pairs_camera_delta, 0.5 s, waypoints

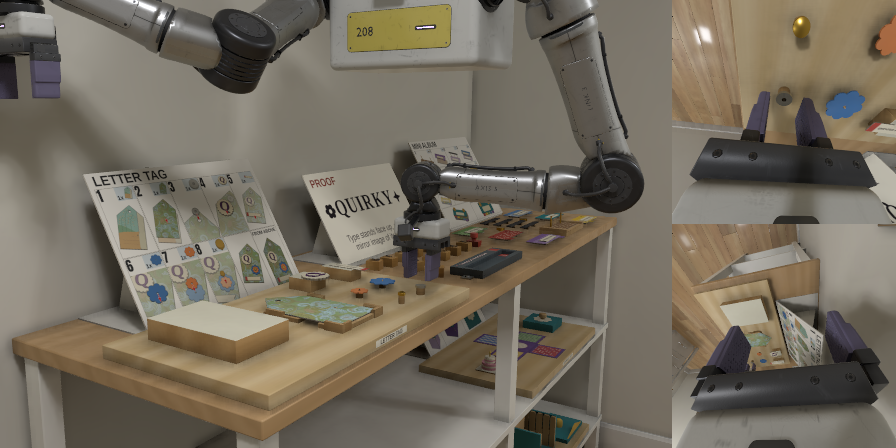R -447 -192 995, 0 99 17, -82 -10 56, 94. L 163 91 1325, 0 99 17, -82 -9 56, 34. Base. Camera 384, 0 -99 -17

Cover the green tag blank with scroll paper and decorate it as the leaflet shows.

R: position x=+0 y=+0 z=+0 | L: position x=+0 y=+17 z=+3 rotation rx=+0.2 ry=+0.0 rz=+0.1 grip=-34 | base forward=+0 left=+0 turn_left=+0.0
